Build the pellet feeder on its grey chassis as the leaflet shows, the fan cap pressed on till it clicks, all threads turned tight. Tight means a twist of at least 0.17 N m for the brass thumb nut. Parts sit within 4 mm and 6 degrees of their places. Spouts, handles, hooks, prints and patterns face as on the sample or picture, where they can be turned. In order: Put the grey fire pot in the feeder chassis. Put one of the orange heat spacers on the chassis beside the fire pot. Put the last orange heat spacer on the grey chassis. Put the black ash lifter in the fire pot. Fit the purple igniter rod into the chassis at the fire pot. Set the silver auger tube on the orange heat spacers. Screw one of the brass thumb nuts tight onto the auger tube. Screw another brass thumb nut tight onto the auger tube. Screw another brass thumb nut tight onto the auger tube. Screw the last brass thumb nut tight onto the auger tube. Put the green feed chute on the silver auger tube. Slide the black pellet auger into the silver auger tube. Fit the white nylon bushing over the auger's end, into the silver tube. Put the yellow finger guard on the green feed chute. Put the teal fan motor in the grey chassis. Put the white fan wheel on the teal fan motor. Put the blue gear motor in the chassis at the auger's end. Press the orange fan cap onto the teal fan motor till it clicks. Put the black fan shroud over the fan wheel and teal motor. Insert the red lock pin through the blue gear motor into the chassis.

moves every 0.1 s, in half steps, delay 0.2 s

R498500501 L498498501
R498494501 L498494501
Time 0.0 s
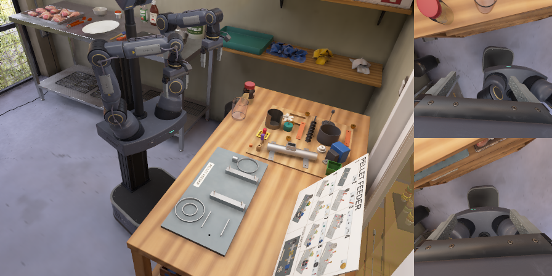C539 R473680556500600500432500426110e396632546 L513668612500600500433500426110e453632656

R498480501e500482500 L498480501e500482500
R498462501e500464500 L498464501e500464500
R498452501e500454500 L497450499e500454500
R498450501e500456500 L497450499e503454501
R498458501e500456500 L498458501e498456501
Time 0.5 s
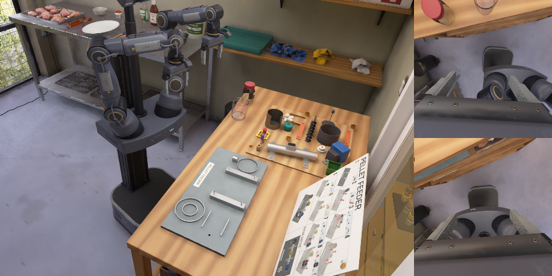C539 R473674556500600500432500426110e396629546 L513662612500600500433500426110e453629656

R498472501e497462499 L498472501e496464500
hold
R497498499
hold
hold
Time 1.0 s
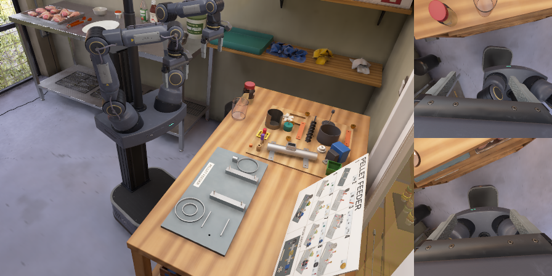C539 R473667556500600500432500426110e396619546 L513655612500600500433500426110e453620656

hold
R480498484 L515514514500486500500
R461498462 L534530532500468500500
R444498445 L554548548500450500500
R435500438 L564560556500440500460
R431500433 L572566563500434500460
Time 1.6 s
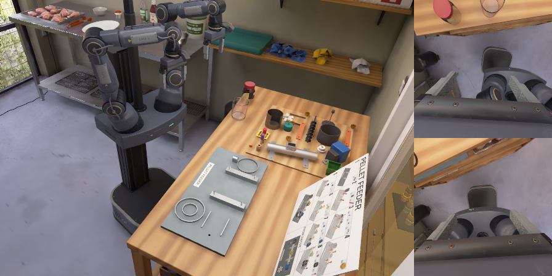C539 R469667552500600500432500426110e392620545 L517658615500600500441500420110e453620655

R430500432 L573568565501432497460
R433500434 L572566563501434497460
R432500433 L572566563500434500460
R431498431 L575566564500434500460
R432498433 L570562559502438499460
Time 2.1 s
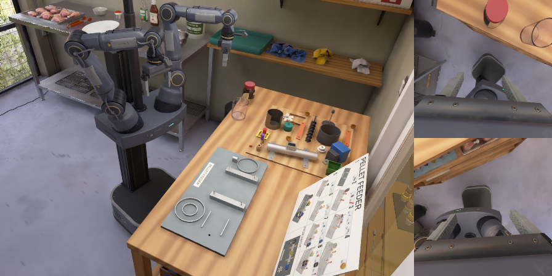C539 R453667535500600500433500426110e376623542 L534675630500600500493500400072e459619651

R433500434 L557550548501450497460
R432500435 L540536535501464497473
R430500432 L521518518501480497500
R432498433 L506504506
R432500433
